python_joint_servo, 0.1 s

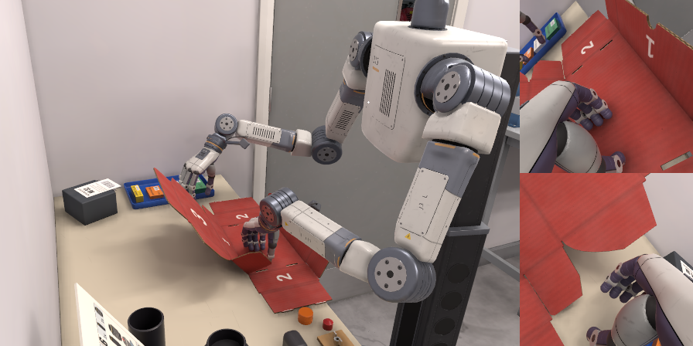R joints 6 22 10 93 52 -73 -48, 520 -320 68, 7 7 -99, 78 62 10, 47, tips 15 16 124, 21 78 126, 4 78 125, -12 79 122, -28 80 109. L joints 20 19 -61 100 40 -58 -22, 365 -59 17, 1 0 -100, -19 98 0, 44, tips 15 -19 124, 21 -78 125, 4 -77 125, -12 -78 121, -27 -80 109. Torso joints 791. Base. Camera 581 951 710, -17 -90 -41, -98 17 4
right.servo_j([0.105, 0.386, 0.173, 1.617, 0.916, -1.271, -0.841])
right.gripper.move(0.047)
right.move_thumb(0.015, 0.016, 0.124)
right.move_index(0.021, 0.078, 0.126)
right.move_middle(0.004, 0.078, 0.125)
right.move_ring(-0.012, 0.079, 0.122)
right.move_little(-0.028, 0.080, 0.109)
left.servo_j([0.357, 0.339, -1.057, 1.753, 0.701, -1.020, -0.383])
left.gripper.move(0.044)
left.move_thumb(0.015, -0.019, 0.124)
left.move_index(0.021, -0.078, 0.125)
left.move_middle(0.004, -0.077, 0.125)
left.move_ring(-0.012, -0.078, 0.121)
left.move_little(-0.027, -0.080, 0.109)
torso.move(0.791)
base.move(0.000, 0.000, 0.000)

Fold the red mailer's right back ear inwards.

right.servo_j([0.106, 0.344, 0.127, 1.565, 0.883, -1.202, -0.878])
right.move_little(-0.028, 0.080, 0.110)
left.servo_j([0.347, 0.343, -1.061, 1.725, 0.704, -0.998, -0.401])
left.gripper.move(0.045)
left.move_thumb(0.015, -0.017, 0.124)
left.move_index(0.021, -0.077, 0.125)
torso.move(0.790)
